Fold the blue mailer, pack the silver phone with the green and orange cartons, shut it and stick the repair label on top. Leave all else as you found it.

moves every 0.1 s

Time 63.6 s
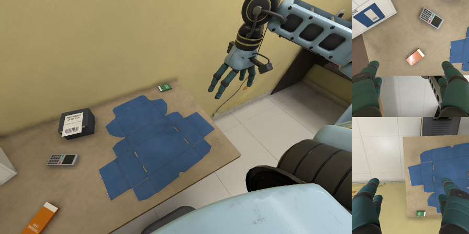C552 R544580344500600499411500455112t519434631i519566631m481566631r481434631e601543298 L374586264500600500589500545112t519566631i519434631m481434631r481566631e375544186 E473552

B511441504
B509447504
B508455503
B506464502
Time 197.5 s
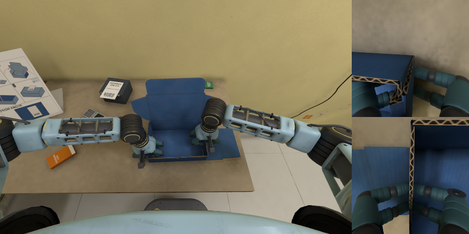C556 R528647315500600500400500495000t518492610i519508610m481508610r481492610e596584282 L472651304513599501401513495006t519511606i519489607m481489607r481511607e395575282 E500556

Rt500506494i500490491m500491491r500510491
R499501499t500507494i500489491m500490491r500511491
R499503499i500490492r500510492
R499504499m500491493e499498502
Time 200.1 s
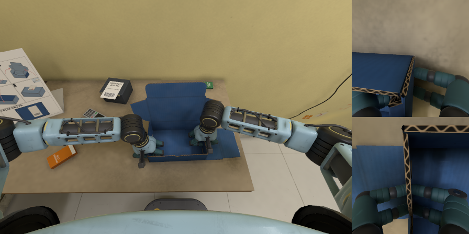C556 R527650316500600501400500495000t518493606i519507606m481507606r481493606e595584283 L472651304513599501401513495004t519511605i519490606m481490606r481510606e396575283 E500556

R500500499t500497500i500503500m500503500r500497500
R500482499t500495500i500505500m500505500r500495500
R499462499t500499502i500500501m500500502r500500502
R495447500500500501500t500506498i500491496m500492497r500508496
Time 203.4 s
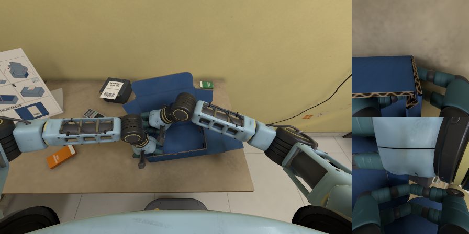C556 R468630323435575512424435495000t518495607i519505607m481505607r481496606e574593286 L472651304512599501401512494003t519510606i519491605m481492604r481511608e396575283 E500556

R493514498t500503497i500494495m500494495r500505496
R500510500t500499499i500499498m500499498r500500499
R502508500t500497501i500503501m500503501r500497501
R502507500i500503501m500503501r500497501
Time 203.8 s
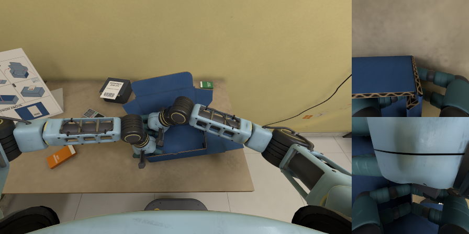C556 R467633323435575512424435496000t518493607i519507607m481508607r481493607e573595286 L472651304512599501401512494003t519510606i519491605m481492604r481511608e396575283 E500556

R501506499t500498502
R501506499500500499500t500501500i500499499m500499499r500501499
R501506499i500498500m500498499r500502499
R501506499t500502499i500497500m500497499r500503499
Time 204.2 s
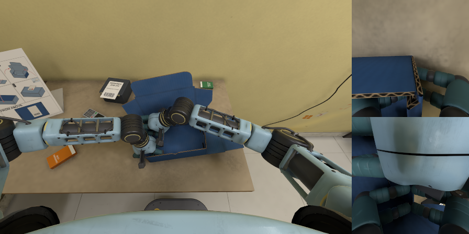C556 R468634324436576512424436496000t518493608i519509606m481507607r481493607e573595286 L472651304512599501401512494003t519510606i519491605m481492604r481511608e396575283 E500556

Ri500496500
Rt500502500
Ri500495500m500498499r500502500
hold
Rm500497499 Lt500493495i500512489m500511489r500487490
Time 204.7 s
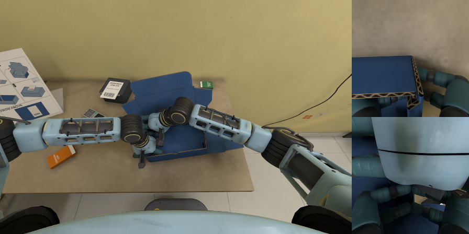C556 R468634324436576512424436496000t518494608i519510607m481507607r481494607e573595286 L472651304512599501401513494003t519510606i519491605m481492604r481511608e395575283 E500556

R503497500501500502500i500494500r500502499 Lt500495497i500510492m500509491r500489493
R506487500500500506500t500502500r500503499 Lt500496497i500508493m500508492r500490494
R510482501500500509500i500493499 L500500500500501503500t500496498i500507494m500507493r500492495
R513481501500500510500t500502499i500495498m500497498 L499498500500501507500t500497498r500492496
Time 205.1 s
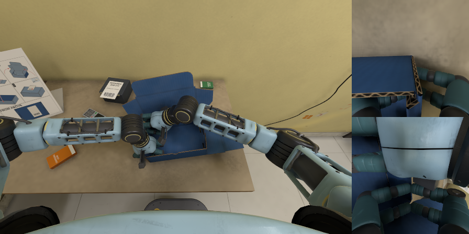C556 R470630324431572512428431496000t519494609i519506608m481507608r481494608e576595285 L472651304511599501401511494004t519511606i519491605m481492604r481512608e396575283 E500556

R512487500500500508500t500503498i500496498m500496498r500504498 L500497500500500510500t500497499i500507495m500507494r500493497
Ri500495497m500495497r500504497 L500497499500500511500i500506495
R503497499r500505497 L501498499500500509500m500506494r500493496
Rt500504497i500494496m500494496r500505496 Lt500497498
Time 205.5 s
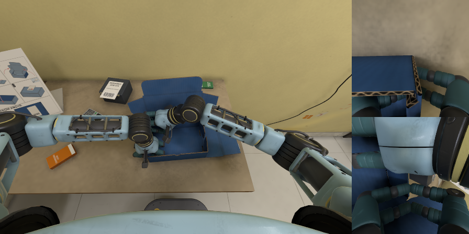C556 R472628324427568511432427496000t519494608i519506608m481506608r481495608e580595283 L472650304499600500400499495004t519511607i519491605m481492605r481512609e400575286 E500556

Ri500494496m500494496r500506496 L500499499r500494496
Rt500503498i500496498m500496498r500503498
Rt500500499i500499500m500500499r500501500
Rr500500499
Ri500500499r500500499
Rt500501499m500499499
L501499499
Ri500499499
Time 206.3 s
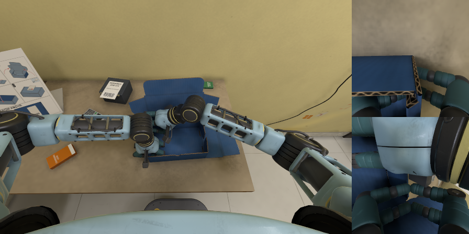C556 R472628324427568511432427496000t519493608i519507608m481507608r481494608e580595283 L472650304498600500400498495004t519511607i519491605m481492605r481512609e401575287 E500556

Rt500501500
Rr500501500
hold
Rm500498499
Rr500502499
R498500499
R493503498500498500500 L500499499500500498500
R487506498500497500500i500498499 L500498499500500497500
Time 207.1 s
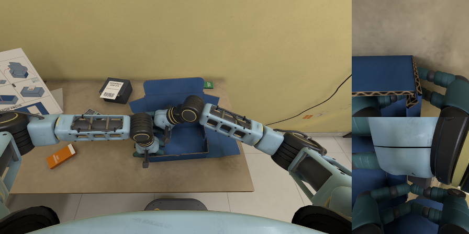C556 R470628323427568511432427496000t519493609i519507608m481507608r481494608e579595283 L472650304499600500400499495004t519511607i519491605m481492605r481512609e401575287 E500556

R485509498 L500497499501500496500
R487509498 L500497499501500496500
R493509498
R497508498t500502499i500496498m500496498r500504498 L501498500500500498500
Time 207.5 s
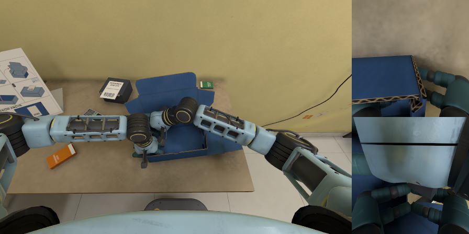C556 R467631323427568509432427495000t519495607i519507608m481507608r481494608e575596284 L472650303503600500400503495004t519511607i519491605m481492604r481513609e399575285 E500556

Rt500504497i500492494m500492494r500508494 Li500505496
Rt500504497i500491493m500490493r500509493
Rt500501499i500496497m500496497r500504497
Rt500498502i500501500m500500499r500499500
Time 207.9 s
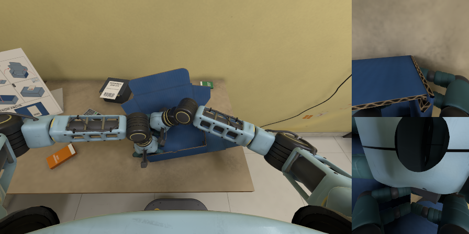C556 R466632323427568509432427495000t518495606i519507608m481506608r481495608e575596283 L472650304504600500400504494004t519511607i519491605m481493604r481513610e399575285 E500556

Rt500497502m500501500
hold
R501503499t500500499i500495497m500495497r500504497
R501505499t500504496i500489491m500489491r500511491
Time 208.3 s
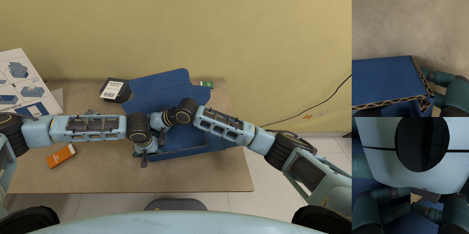C556 R467632323427568509432427495000t518495605i519507607m481506608r481494607e575596283 L472650304504600500400504494004t519511607i519491605m481493604r481513609e399575285 E500556

R502507499t500508492i500484484m500484484r500516484
R502507499t500507495i500486487m500486487r500514487
R502508499t500508495i500485486m500485486r500515486
R502508499i500485488m500485487
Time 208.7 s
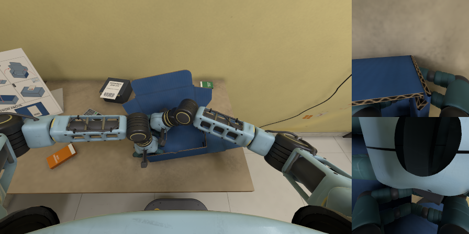C556 R467633323427567509432427495000t518497604i519507606m481505606r481496606e575597283 L472650304503600500400503494004t519511607i519491605m481493604r481513610e399575286 E500556

R502508499501500500500t500507496i500484487r500515487 Lm500504496r500492495
R502508500 Lr500492494
Rt500507496
Ri500483487
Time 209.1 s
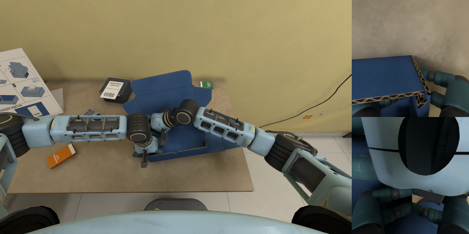C556 R467633323426567509432427495000t518498604i519507606m481505607r481496606e575597283 L472650304504600500400504494004t519511607i519491605m481493604r481513610e399575286 E500556

Rt500507496i500482487
Rt500507496
R503505500501500499500i500482486
R509498500501500497500
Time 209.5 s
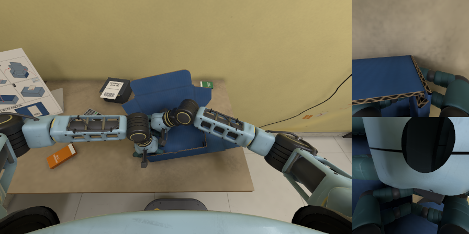C556 R467633323427567509432427495000t518498604i519508607m481505607r481496606e575597283 L472650304504600500400504494004t519511607i519491605m481492604r481513610e399575286 E500556

R518494500502500494500 Lm500504497
R529497500502500491500t500507495
R538505500502500488500i500482485 Lm500505496
R544515500500499485500i500482484m500484486 Lm500506494
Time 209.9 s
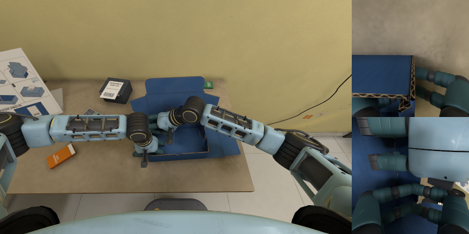C556 R477633323434575510425434494000t519497606i519506608m481505607r481496606e580594283 L472649304503600500400503495004t519511607i519491605m481491605r481512609e399575285 E500556

R543520500499498484500
R537525500497497484500 Lm500506495
R530526500496497486500t500509493
R521526500497497489500 L500500499
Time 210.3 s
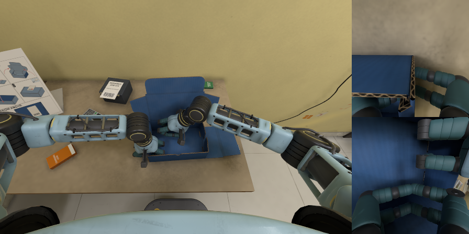C556 R489642324447585506415448493000t519497606i519506608m481505607r481496607e584592283 L472650304503600500400503495004t519511606i519491605m481491604r481512609e399575285 E500556

R514524500498498493500t500508493i500484484m500485486
R509523499499499495500t500505496i500488489m500490491r500510491
R505520499499499496500t500501498i500492493m500494494r500506495 L500500499501499498500
R503513499t500498500i500497497m500499498r500501498 L501500499501498494500
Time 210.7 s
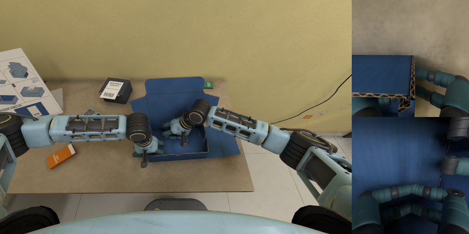C556 R492649324452588503412453493000t519495606i519506608m481506607r481495607e584593283 L472650303504600500400504494004t519511606i519491605m481491604r481512609e399575285 E500556

R501507499t500496502i500501500m500503501r500497501 L501500499501497489500
Ri500502499m500502500 L500499499501498486500
L500498499501499487500
Rt500499500i500499498m500500499r500500499 L500499499501500494500m500507494r500495497
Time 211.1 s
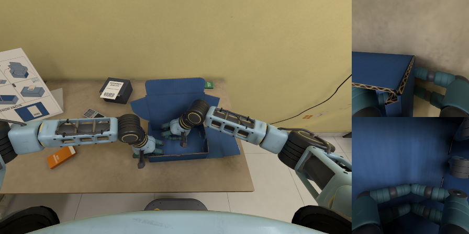C556 R492650324454589503411454493000t519493607i519508608m481508608r481493608e583593283 L473650304518598501402518492005t519511607i519490606m481490605r481511608e394575281 E500556

R500496499500500502500t500504497i500492493m500492494r500508494 L500499499500500501500
R497480500501501505500t500508493i500486487m500485487r500514487 Lt500498499i500506494m500508493
R491462500503502509500t500508492i500485486m500485486r500515486
R482452500504503513500t500504496i500491492m500491492r500509492
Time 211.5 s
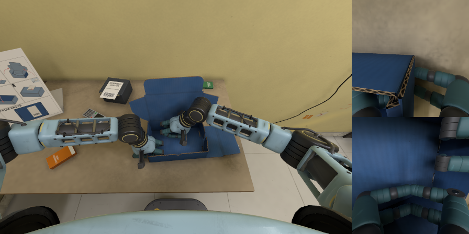C556 R490643324449586505414449493000t519495605i519505605m481505605r481495605e584592283 L473650303515599501401515492005t519511606i519490606m481491605r481512608e394575281 E500556

R473452499504503516500t500501499i500496496m500496496r500505496e501496503 L500499499
R464458499503503517500t500498502i500501500m500501500r500499500
R459466498502502516500t500496503i500505502m500504502r500496502
R458478497501501512500t500496502i500504502
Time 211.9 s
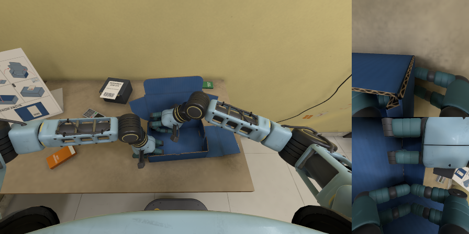C556 R478629324435575510424435494000t519492607i519508607m481508607r481493606e583592284 L473650303515599501401515492005t519511606i519490606m481491605r481512608e394575281 E500556

R462488497501501508500t500494502i500507503m500506503r500494503
R469496497500501505500t500499501i500501502m500501502r500499502
R478499497t500500501
R488500497500500502500
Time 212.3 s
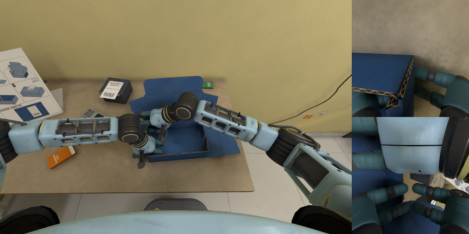C556 R468628323431572510428431494005t519489608i519510609m481510609r481491609e576594286 L473650303515599501401515492005t519511606i519490606m481491605r481512608e394575281 E500556

Rt500502500i500498500m500497500r500503500
Rt500503500i500497500m500497500
R500499499i500497500m500501500r500498500
Rt500503500i500496500r500498500
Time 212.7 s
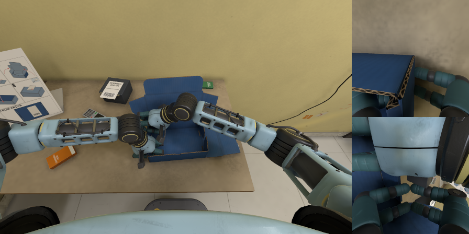C556 R467628323430571510428431494000t519492609i519507609m481509609r481492609e575594286 L473650303515599501401515492005t519511606i519490606m481491605r481512608e394575281 E500556

Rt500501499i500498498m500497498r500503498
R499501500t500505495i500491492m500488492r500512492
R497503500t500509491i500486486m500483486r500517486 L501500499
R497506500t500505496i500491493m500490493r500510493 L501501499
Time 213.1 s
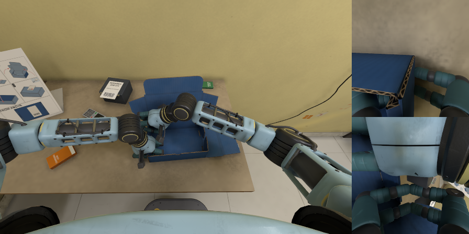C556 R466628323430571510428431494000t519494606i519504606m481505607r481495607e574594286 L473650303515599501401515492005t519511606i519490606m481491605r481512608e394575281 E500556

R498508499t500501499i500497498m500496497r500504497 L501502499
R499508499t500498501i500502501m500501500r500499500
R501508499t500497501i500503501m500502500r500498500
R501507499t500498501 L500500499t500498500i500507494m500507493r500495498
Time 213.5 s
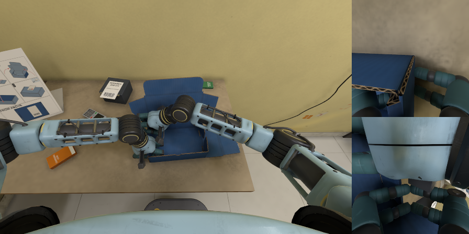C556 R466631323430571510428430494000t519493606i519507607m481507608r481493607e573595285 L473651304515599501401515492005t519511607i519490606m481491605r481512608e394575281 E500556

R502508499t500501500i500497497m500496497r500504497
R502509500t500504497i500489491m500489491r500511491 Li500507493
R502509500t500506495i500485485m500484485r500515485
R503509500t500504497i500486487m500486487r500513487
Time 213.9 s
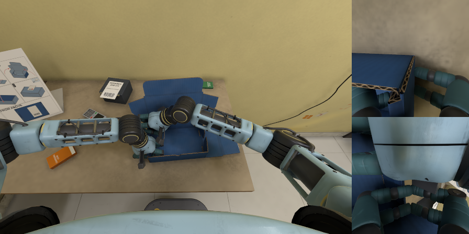C556 R466632324430571510428431494000t519497603i519506606m481505606r481495605e573595285 L473651304515599501401515492005t519512607i519490606m481491605r481512609e394575281 E500556

R503510500t500503498i500487488m500488488r500512488 L500499500500500500500
R502511500t500499500i500491492m500492492r500507493
R502511499t500497502i500495495m500496495r500504496
R501511499t500500499i500490489m500491489r500509490
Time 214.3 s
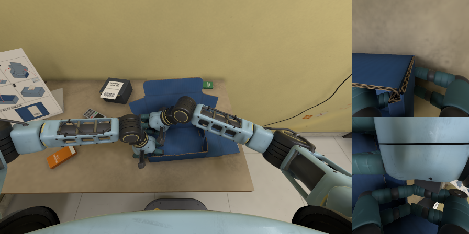C556 R467633324430571509428431495000t518498602i519508606m481506605r481495605e574595285 L473651304515599501401515492005t519512607i519490606m481491605r481512609e394575282 E500556

R501511499t500500498i500489487m500490488r500510488
Rt500499498i500489488m500491489r500509489
Rt500498499
Rt500497498i500490489m500493491r500507491
Rt500496498r500506492
Rm500494493r500506493
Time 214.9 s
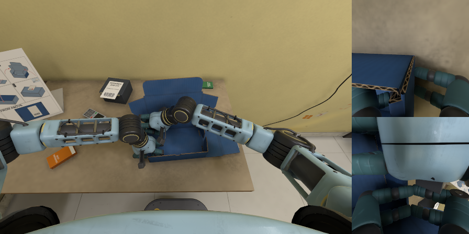C556 R467633324430571509428431495000t518498602i519508605m481505602r481495602e574595285 L473651304515599501401515492005t519512607i519490606m481491605r481512609e394575282 E500556

Ri500491490
L500498500
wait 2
R500498499 L500499500i500507492r500495498
R504487498501499499500 L500500500
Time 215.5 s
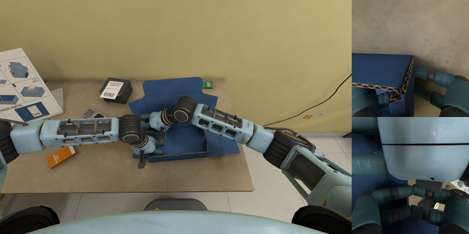C556 R467632324431572509428431495000t518496603i519507604m481505601r481495601e574595285 L473651304515599501401515492005t519512607i519491606m481491605r481512609e394575282 E500556

R519478498502498495500
R537474498502498489500i500494493m500495496r500505496 L500500500
R551479498501499483500t500499498i500499500m500498499r500502499
R557487497501499478500t500497500i500504504m500502502r500498502 Li500506494
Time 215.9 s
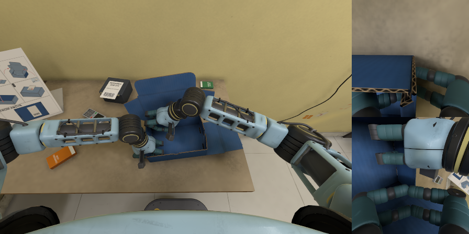C556 R479625323440580509420441493000t518491605i519504601m481506602r481494602e580591286 L473651304515599501401515492004t519512607i519491605m481492604r481512609e394575281 E500556

R558493497500499476500t500495502i500508507m500506505r500494505 Lm500506495
R558496498500498474500t500497501i500506505m500504504r500496504
R560499499499499474500t500505497i500496497m500495497r500505497
R564501500499499473500t500511492i500487488m500486488r500514489
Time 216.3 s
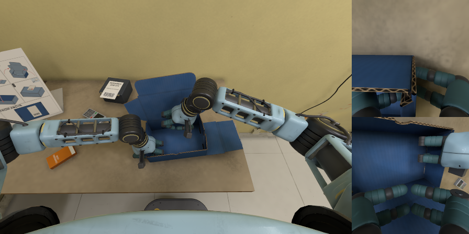C556 R499625322464593509407465491001t518490605i519507604m481507604r481493604e587583288 L473651304515599501401515492004t519512607i519491605m481492604r481512609e394575281 E500556

R566503501499499473500t500511493i500486488m500485488r500515489
R566504501499499474500i500491493m500489492r500510492
R561509501499500477500t500504497i500496498m500494496r500506496e515484498
R553515501499500480500t500501500i500500501m500498499r500502499
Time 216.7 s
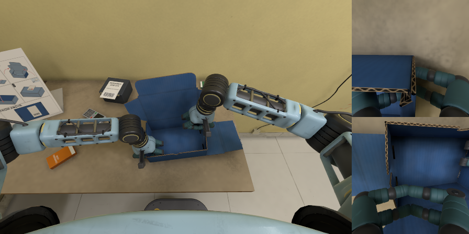C556 R520627323491599508401491491000t519493604i519504602m481505604r481495603e594578287 L473651304515599501401515492004t519512607i519491605m481492604r481512609e394575281 E500556

R536520500499500487500t500497502i500504504m500502502r500498502
R520522500t500494503i500508506m500506504r500494504
R508519499 Lt500497498
R503515499t500499501i500502502m500502501r500498501
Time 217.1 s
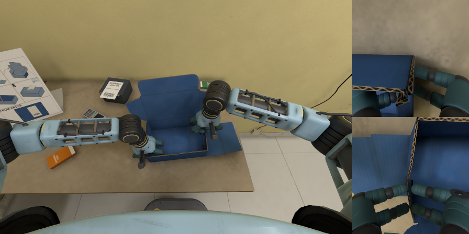C556 R527634323499600507400500491007t519488607i519510607m481510607r481490607e596577285 L473651304515599501401515492004t519512607i519491605m481491604r481512609e394575281 E500556

R501511498t500503499i500497499m500498499r500502499
R500510497t500505499i500495498m500496498r500504498
R500508496t500504499i500495498m500495498r500505498
R500507495t500503499i500496498m500495498r500505498
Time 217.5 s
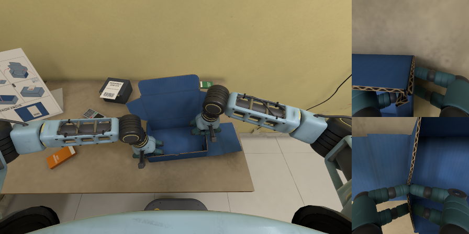C556 R527637323499600507400500491000t519492606i519506606m481508606r481492606e596579285 L473651304515599501401515492004t519512607i519491605m481491604r481512609e394575281 E500556

Rt500503499i500496498m500494498r500506498
R499498497t500503499i500496498m500494497
R494478499500500501500t500503499i500495498m500493497r500507497
R484459499500500504500t500504498i500495497m500492495r500508495
